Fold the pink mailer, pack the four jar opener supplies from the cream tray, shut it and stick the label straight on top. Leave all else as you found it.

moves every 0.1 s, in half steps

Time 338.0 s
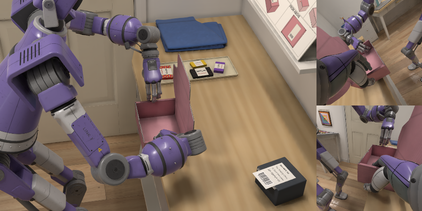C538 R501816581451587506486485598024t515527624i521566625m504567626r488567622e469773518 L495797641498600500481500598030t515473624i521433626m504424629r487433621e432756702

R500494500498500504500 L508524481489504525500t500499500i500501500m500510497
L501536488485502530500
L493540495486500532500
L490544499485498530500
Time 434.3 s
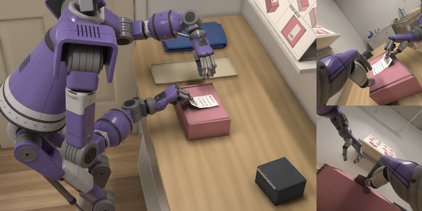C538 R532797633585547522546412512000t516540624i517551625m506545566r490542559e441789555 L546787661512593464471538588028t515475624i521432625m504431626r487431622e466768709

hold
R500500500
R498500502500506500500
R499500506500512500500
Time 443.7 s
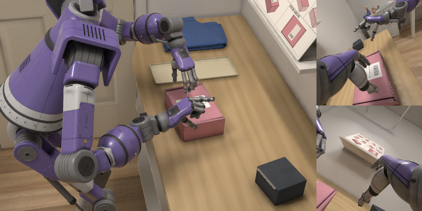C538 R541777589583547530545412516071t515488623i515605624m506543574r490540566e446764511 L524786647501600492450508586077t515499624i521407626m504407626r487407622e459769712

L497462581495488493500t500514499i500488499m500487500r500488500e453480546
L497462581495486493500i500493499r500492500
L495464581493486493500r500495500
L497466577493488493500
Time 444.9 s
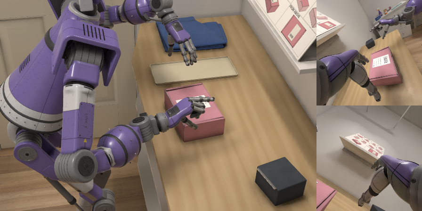C538 R541777589583547529545412516071t515488623i515605624m506543574r490540566e446764511 L523775670510599486441517579096t515513623i521395624m504394626r487394622e445762725

hold
hold
hold
hold
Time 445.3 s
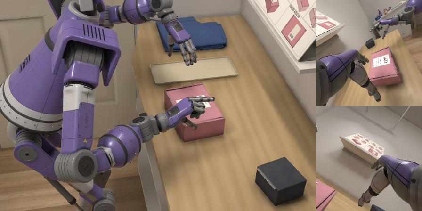C538 R541777589583547529545412516071t515488623i515605624m506543574r490540566e446764511 L523775670510599486441517579096t515513623i521395624m504394626r487394622e445762725

hold
hold
hold
hold
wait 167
done
